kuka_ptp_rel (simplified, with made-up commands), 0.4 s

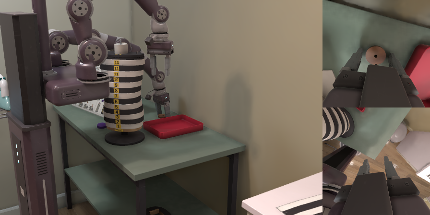R joints 23 -13 30 119 0 44 -61, 300 -290 1077, 1 0 -100, 61 -79 0, 45. L joints -6 88 8 40 -1 34 3, 621 135 736, 16 -1 -99, -5 -100 0, 78. Torso joints 749. Base. Camera -551 -1479 1366, 56 78 -28, 81 -59 -1

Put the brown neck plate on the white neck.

L: PTP_REL {A1 0.03, A2 0.20, A3 -0.17, A4 -0.23, A5 -0.01, A6 0.27, A7 -0.03}
L: GRIP(43.9)
